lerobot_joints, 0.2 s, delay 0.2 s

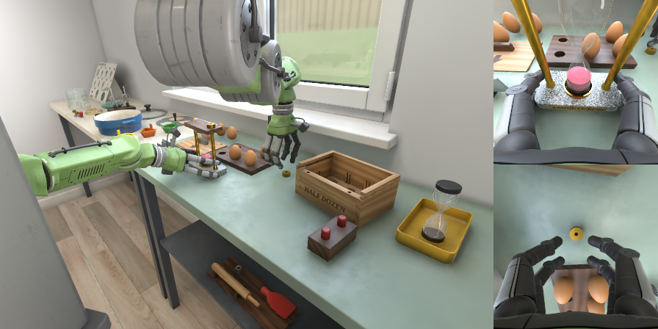R joints 2 4 56 29 145 108 -4, 561 -217 46, 0 0 -100, -84 54 0, 38, tips 19 -27 147, 18 27 147, -18 27 147, -18 -27 147. L joints -9 -8 -8 96 60 -31 39, 533 39 30, 77 -47 -42, -52 -85 0, 102, tips 19 64 149, 18 -54 151, -18 -72 147, -18 80 143. Torso joints 826. Base. Camera -190 -322 390, 87 25 -43, 26 -96 -4
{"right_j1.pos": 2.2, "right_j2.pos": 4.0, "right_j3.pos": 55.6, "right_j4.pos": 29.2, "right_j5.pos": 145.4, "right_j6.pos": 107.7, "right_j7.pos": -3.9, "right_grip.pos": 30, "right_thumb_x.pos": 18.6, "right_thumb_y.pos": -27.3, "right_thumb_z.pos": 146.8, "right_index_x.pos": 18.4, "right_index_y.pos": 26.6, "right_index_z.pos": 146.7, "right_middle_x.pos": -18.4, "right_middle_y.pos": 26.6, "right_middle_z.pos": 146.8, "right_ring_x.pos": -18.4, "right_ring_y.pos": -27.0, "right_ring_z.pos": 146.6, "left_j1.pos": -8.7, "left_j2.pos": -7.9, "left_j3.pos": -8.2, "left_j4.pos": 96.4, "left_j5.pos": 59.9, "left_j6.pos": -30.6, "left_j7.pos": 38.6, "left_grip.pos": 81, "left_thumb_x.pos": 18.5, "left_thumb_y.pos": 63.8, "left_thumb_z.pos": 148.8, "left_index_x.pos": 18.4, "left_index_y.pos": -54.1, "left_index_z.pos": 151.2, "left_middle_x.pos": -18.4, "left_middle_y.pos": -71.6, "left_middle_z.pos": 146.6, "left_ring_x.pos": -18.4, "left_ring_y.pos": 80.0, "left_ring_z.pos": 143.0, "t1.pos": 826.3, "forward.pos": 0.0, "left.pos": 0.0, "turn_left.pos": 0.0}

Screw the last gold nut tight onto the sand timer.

{"right_j1.pos": 2.2, "right_j2.pos": 4.0, "right_j3.pos": 55.2, "right_j4.pos": 29.3, "right_j5.pos": 145.8, "right_j6.pos": 107.1, "right_j7.pos": -4.6, "right_grip.pos": 30, "right_thumb_x.pos": 18.6, "right_thumb_y.pos": -27.5, "right_thumb_z.pos": 146.9, "right_index_x.pos": 18.4, "right_index_y.pos": 27.1, "right_index_z.pos": 146.9, "right_middle_x.pos": -18.4, "right_middle_y.pos": 26.2, "right_middle_z.pos": 146.9, "right_ring_x.pos": -18.4, "right_ring_y.pos": -27.4, "right_ring_z.pos": 146.6, "left_j1.pos": -8.7, "left_j2.pos": -7.9, "left_j3.pos": -8.3, "left_j4.pos": 96.4, "left_j5.pos": 60.3, "left_j6.pos": -30.6, "left_j7.pos": 38.3, "left_grip.pos": 69, "left_thumb_x.pos": 18.5, "left_thumb_y.pos": 58.3, "left_thumb_z.pos": 150.0, "left_index_x.pos": 18.4, "left_index_y.pos": -38.1, "left_index_z.pos": 152.2, "left_middle_x.pos": -18.4, "left_middle_y.pos": -49.6, "left_middle_z.pos": 151.5, "left_ring_x.pos": -18.4, "left_ring_y.pos": 49.0, "left_ring_z.pos": 151.3, "t1.pos": 826.3, "forward.pos": 0.0, "left.pos": 0.1, "turn_left.pos": 0.0}
